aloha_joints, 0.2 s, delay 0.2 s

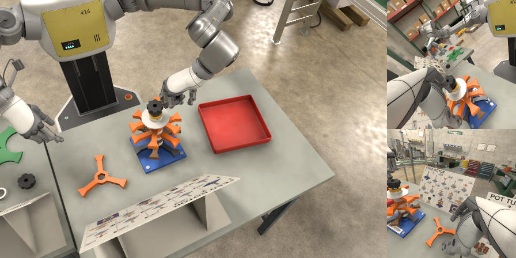R joints 61 69 -26 107 -95 78 -128, 581 -188 226, -4 42 -91, 100 9 0, 34, tips 13 16 134, 17 85 135, 7 47 80, -11 44 71. L joints 96 57 -63 77 133 -88 -53, 657 168 256, 0 -1 -100, 22 98 -1, 39, tips 12 -11 134, 16 -85 136, 7 -47 80, -11 -44 71. Torso joints 553. Base. Camera 1185 -100 997, -47 30 -83, 46 89 6
[1.681, 0.996, -1.102, 1.350, 2.323, -1.536, -0.930, 0.38, 0.012, -0.011, 0.134, 0.016, -0.085, 0.136, 0.007, -0.047, 0.080, -0.011, -0.044, 0.071, 1.065, 1.205, -0.449, 1.870, -1.656, 1.364, -2.234, 0.33, 0.013, 0.016, 0.134, 0.017, 0.085, 0.135, 0.007, 0.047, 0.080, -0.011, 0.044, 0.071, 0.553, 0.000, 0.000, 0.000]

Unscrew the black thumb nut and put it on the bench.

[1.678, 0.949, -1.058, 1.399, 2.363, -1.615, -1.014, 0.40, 0.012, -0.011, 0.134, 0.018, -0.091, 0.135, 0.007, -0.047, 0.080, -0.011, -0.044, 0.070, 1.064, 1.204, -0.450, 1.866, -1.657, 1.364, -2.236, 0.33, 0.013, 0.016, 0.134, 0.016, 0.085, 0.136, 0.007, 0.047, 0.081, -0.010, 0.043, 0.072, 0.553, 0.000, 0.000, 0.000]
